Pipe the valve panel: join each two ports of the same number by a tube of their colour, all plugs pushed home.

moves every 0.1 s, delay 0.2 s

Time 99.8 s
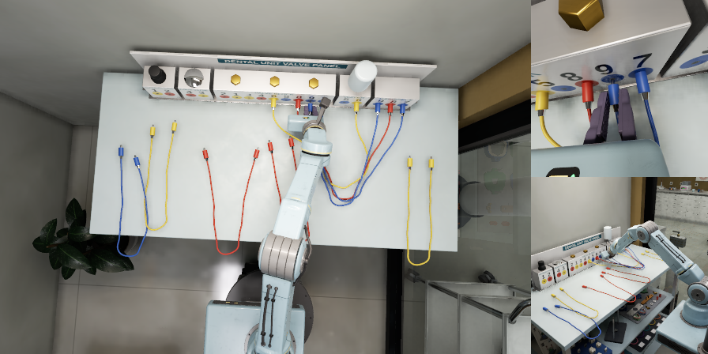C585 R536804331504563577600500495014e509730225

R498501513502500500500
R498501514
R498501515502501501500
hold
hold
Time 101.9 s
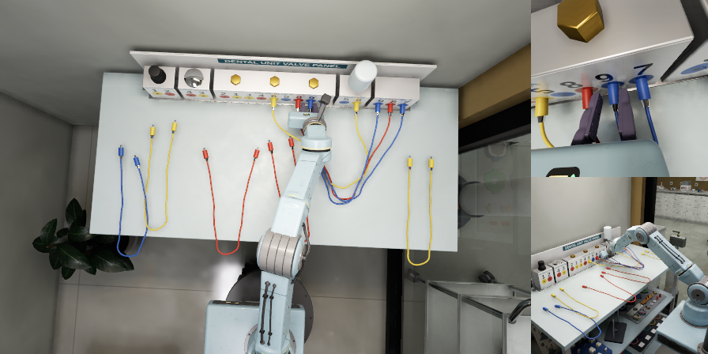C585 R536802332504564577600500495025e508730225

R492484482500503500500
R484486476500504500500
R477492473500504500500e479477481
R472499472500505500500e463483484
R467503470499506500500e452488485
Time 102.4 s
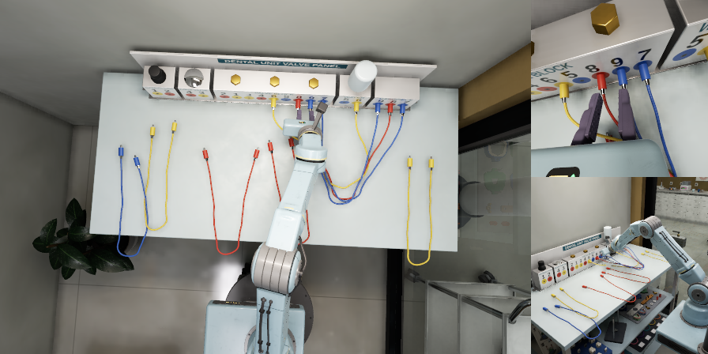C585 R532795323507563577600500490025e506721219

R465503467499506500500e446491483
R464503465500506500500e444493480
R463503466500506500500
R464505466500506499500
R466507468500506499500
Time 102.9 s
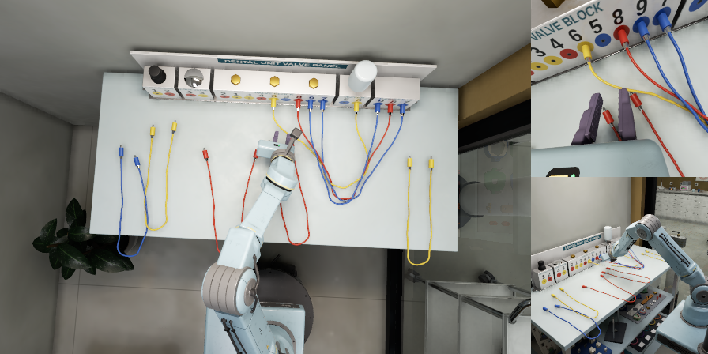C585 R513796305515564576598501480025e481714209

R469509472499505500500
R474511477499504500500
R480512482500504500500
R485511487
R493507493500501500500
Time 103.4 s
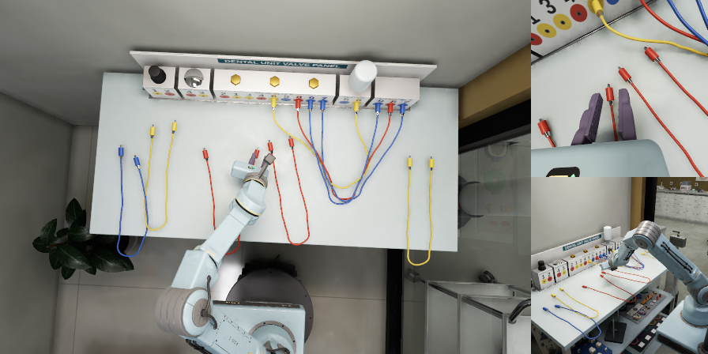C585 R497800290522564574596500471025e456715197

R497505497
hold
hold
R501501501
R500504504
R500508508500499500500
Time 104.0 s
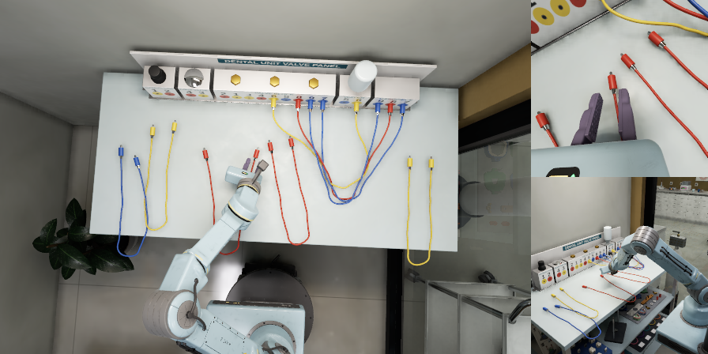C585 R494803287523564573595500470025e449719195

R501514514499498500500
R502519517499497500500
R501519514
R499516509
R500511505500499500500
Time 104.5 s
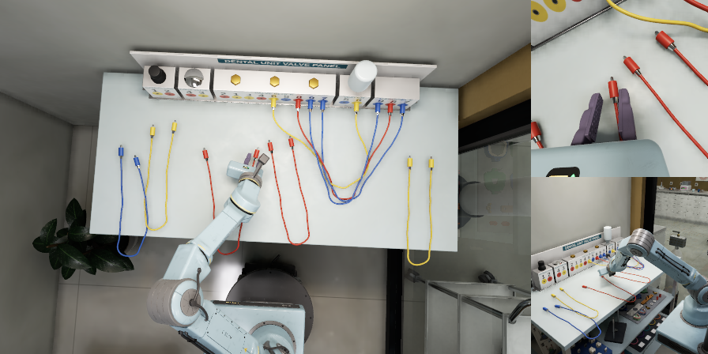C585 R494809292521565573596500472025e450724201

R500507502
R499503501
hold
R498502500500500500500
R498502500500500500475
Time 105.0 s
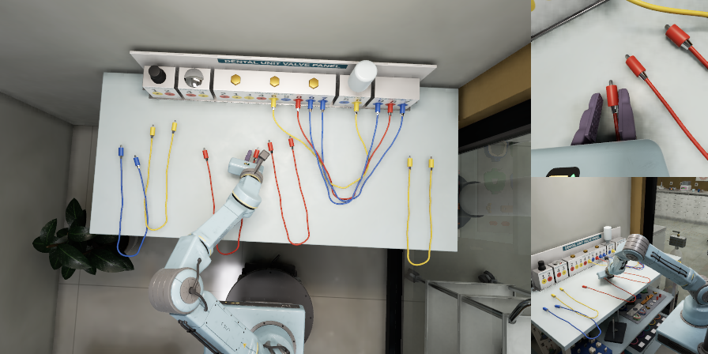C585 R494814295521565574596500473025e449729205

hold
hold
hold
hold
hold
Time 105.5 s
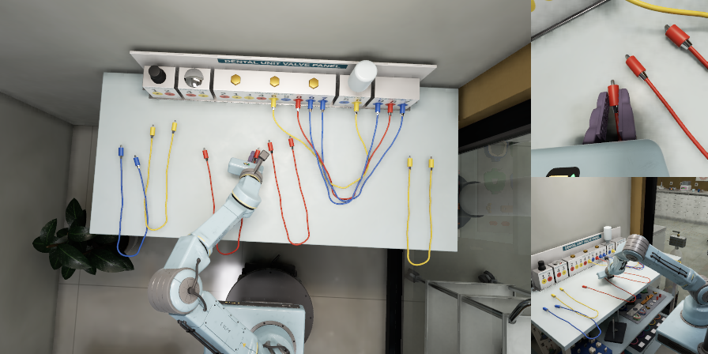C585 R494814295521564574596500473014e448729205

hold
hold
R498499501
R499495502500499500500
R500485505500498500500
R501478508500496500500
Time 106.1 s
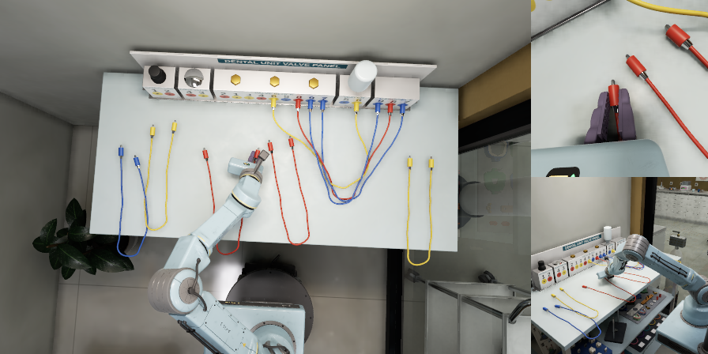C585 R494814295521565574596500473013e449729205

R502478517500495501500
R503481527500493501500
R504486536500492500500
R505493541500492500500
R504499544500492500500
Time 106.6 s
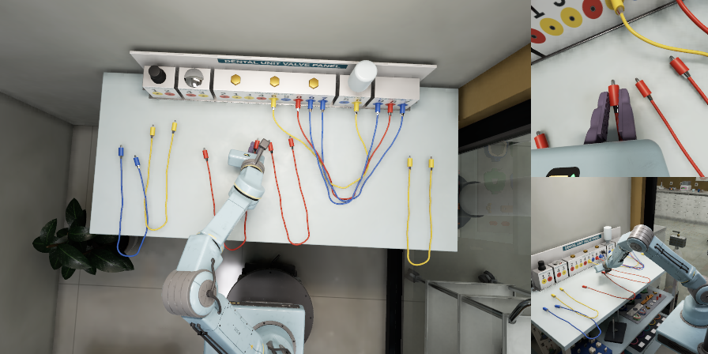C585 R494804303514565575598500481013e461721206

R504502540501492501500
R503503532501494501500
R502504525500496500500
R500502516
R500501509
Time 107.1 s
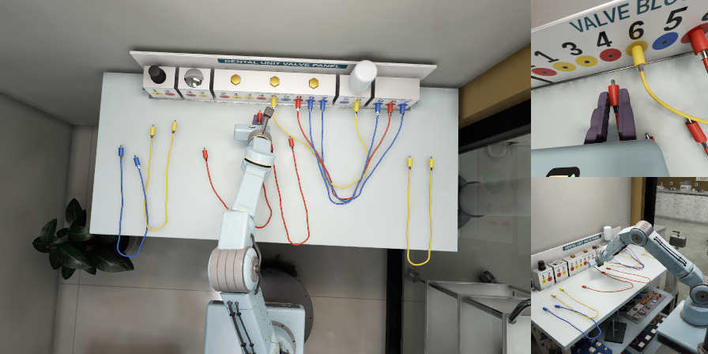C585 R497803324504564577600500494013e484724219

R499500504
R500501502
hold
hold
hold
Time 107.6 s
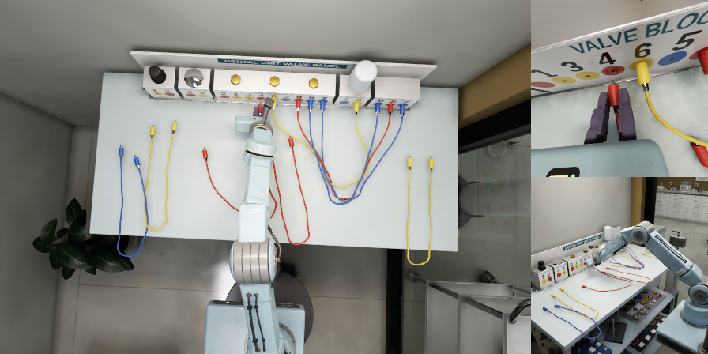C585 R497804330503564577600500496013e493726222

hold
R500499501
R501499502
R502499503
R501499504501500500500
R501499506
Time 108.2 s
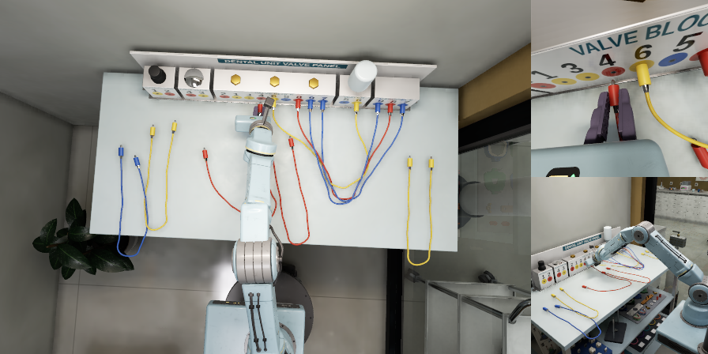C585 R497804330503564577600500496013e496726222

R499499507
R502500508
R501500508501501500500
R501500511
R501500514
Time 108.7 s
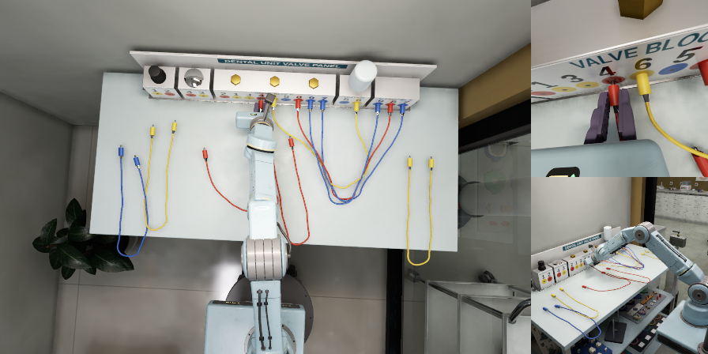C585 R498803333503564577600500496013e500728224

R501499513502500501500
R501499514
R501499514
hold
R500499508
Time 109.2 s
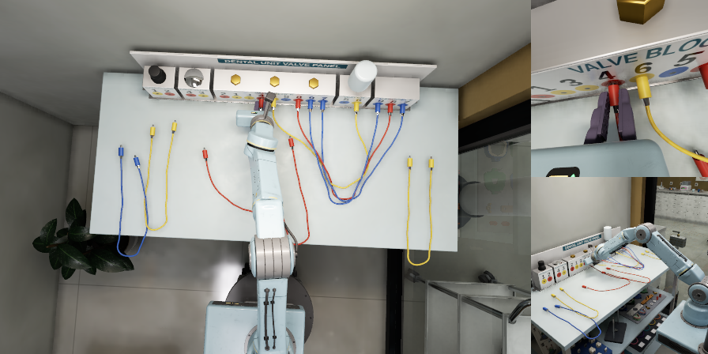C585 R498804334503564577600500495013e504730225

R500499505501500500500
R499499502500500500500
R499500500
R499500499500500500500
hold
